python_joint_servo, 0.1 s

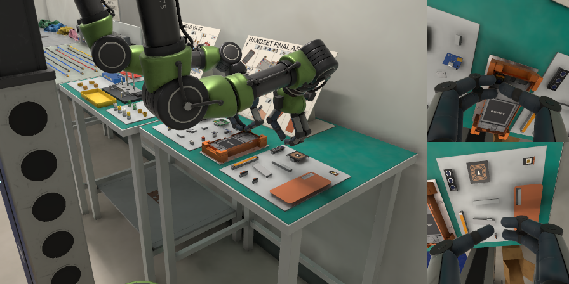R joints 8 0 100 41 -103 90, 459 -204 97, 0 0 -100, 0 -100 0, 10, tips 0 -14 129, 12 13 131, -12 13 131. L joints -18 9 80 36 -70 113, 513 21 37, 1 0 -100, 21 -98 0, 2, tips 0 10 129, 12 -12 131, -12 -7 130. Torso joints 735. Base. Camera -229 -817 527, 54 73 -43, 80 -60 -2
right.servo_j([0.141, -0.003, 1.751, 0.711, -1.794, 1.575])
right.gripper.move(0.010)
right.move_thumb(0.000, -0.014, 0.129)
right.move_index(0.012, 0.013, 0.131)
right.move_middle(-0.012, 0.013, 0.131)
left.servo_j([-0.308, 0.151, 1.395, 0.629, -1.222, 1.966])
left.gripper.move(0.002)
left.move_thumb(0.000, 0.010, 0.129)
left.move_index(0.012, -0.012, 0.131)
left.move_middle(-0.012, -0.007, 0.130)
torso.move(0.735)
base.move(0.000, 0.000, 0.000)

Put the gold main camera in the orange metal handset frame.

left.servo_j([-0.305, 0.150, 1.391, 0.642, -1.222, 1.951])
left.gripper.move(0.000)
left.move_thumb(0.000, 0.008, 0.128)
left.move_index(0.012, -0.008, 0.130)
